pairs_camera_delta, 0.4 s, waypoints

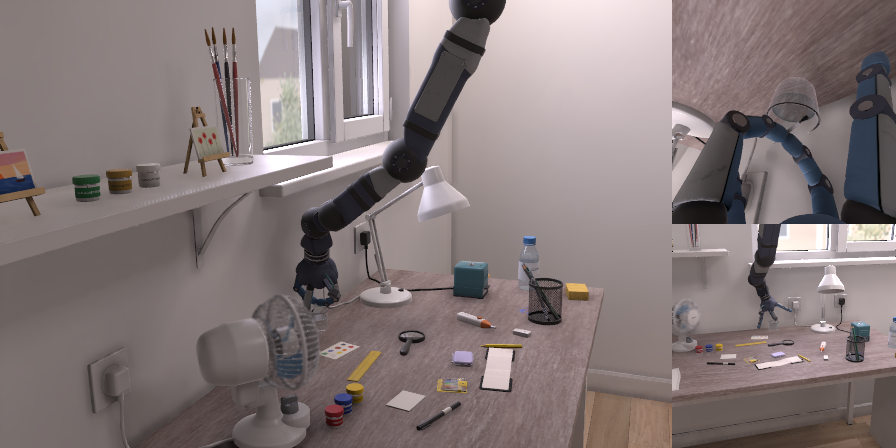R -47 197 1678, -2 80 60, -94 -22 26, 0, tips 0 -7 132, 104 0 138, 0 7 132, -104 0 138. Base. Camera 599, -3 -98 -20

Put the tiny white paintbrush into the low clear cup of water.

position x=+0 y=+11 z=+1 rotation rx=+0.0 ry=+0.0 rz=+0.2 grip=+1 thumb thumb_x=+0 thumb_y=+3 thumb_z=-2 index index_x=+0 index_y=+0 index_z=+0 middle middle_x=+0 middle_y=-5 middle_z=-3 ring ring_x=+0 ring_y=+0 ring_z=+0 | base forward=+0 left=+0 turn_left=+0.0
